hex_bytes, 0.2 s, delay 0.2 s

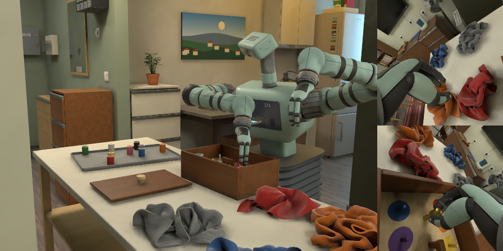R 191 343 1252, 0 100 1, -18 1 -98, 13, tips 13 26 104, 18 53 105, 3 52 105. L 316 181 1097, -1 100 0, 49 0 87, 21, tips 12 -23 104, 18 -56 105, 3 -56 105. Base. Camera 442, 0 17 98, 100 0 0

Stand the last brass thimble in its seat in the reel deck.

800800800800800800FFF8008008008008008008008008008058017FE800800800BD3800800800800800800800800800800800800
